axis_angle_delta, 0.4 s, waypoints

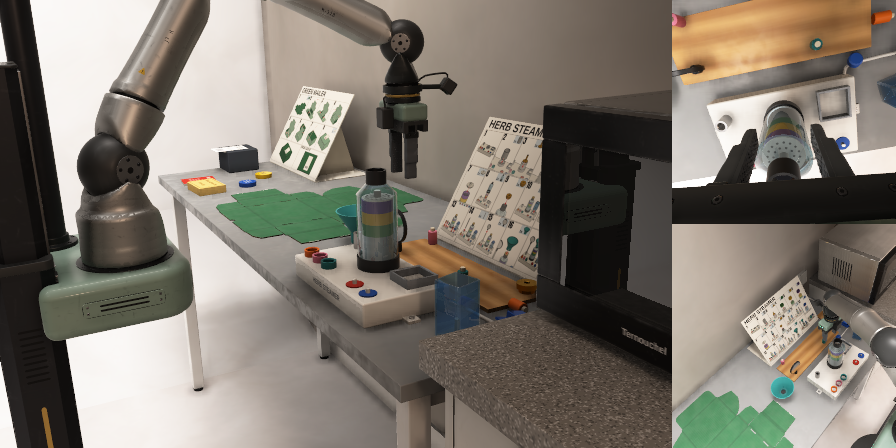R 528 -129 227, 0 0 -100, -12 -99 0, 52. Base. Camera -117 -1217 491, 40 87 -28, 90 -43 -4

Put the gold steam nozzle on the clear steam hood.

position: 8.5 -3.5 -6.4; rotation: 0.00 0.01 1.00 26.2; gripper: 5.3
